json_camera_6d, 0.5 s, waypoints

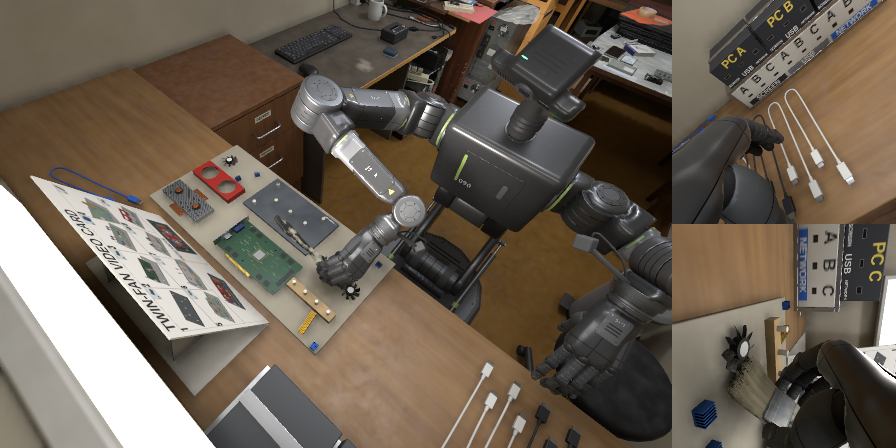R -12 102 764, -74 22 64, -29 75 -59, 33, tips 15 23 124, 21 71 125, 3 70 125, -13 67 122, -28 68 109. L 387 226 587, -8 58 81, 66 -58 48, 96, tips 15 12 123, 21 -106 124, 4 -106 125, -13 -107 122, -28 -104 102. Base. Camera 1531, 9 -58 -81
{"right": {"position": [-0.012, 0.102, 0.764], "rotation": [0.605, 0.625, 0.494, -0.290, 0.750, -0.594], "gripper": 0.033, "thumb": [0.015, 0.023, 0.124], "index": [0.021, 0.071, 0.125], "middle": [0.003, 0.070, 0.125], "ring": [-0.013, 0.067, 0.122], "little": [-0.028, 0.068, 0.109]}, "left": {"position": [0.387, 0.226, 0.587], "rotation": [-0.746, -0.576, 0.333, 0.660, -0.577, 0.481], "gripper": 0.096, "thumb": [0.015, 0.012, 0.123], "index": [0.021, -0.106, 0.124], "middle": [0.004, -0.106, 0.125], "ring": [-0.013, -0.107, 0.122], "little": [-0.028, -0.104, 0.102]}, "base": [0.000, 0.000, 0.000]}

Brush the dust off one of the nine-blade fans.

{"right": {"position": [0.004, 0.099, 0.736], "rotation": [0.597, 0.644, 0.479, -0.360, 0.748, -0.557], "gripper": 0.017, "thumb": [0.015, 0.051, 0.115], "index": [0.020, 0.057, 0.122], "middle": [0.004, 0.059, 0.121], "ring": [-0.012, 0.063, 0.120], "little": [-0.028, 0.067, 0.109]}, "left": {"position": [0.387, 0.226, 0.587], "rotation": [-0.746, -0.576, 0.333, 0.660, -0.577, 0.482], "gripper": 0.096, "thumb": [0.015, 0.012, 0.123], "index": [0.021, -0.106, 0.124], "middle": [0.004, -0.106, 0.125], "ring": [-0.013, -0.107, 0.122], "little": [-0.028, -0.104, 0.102]}, "base": [0.000, 0.000, 0.000]}
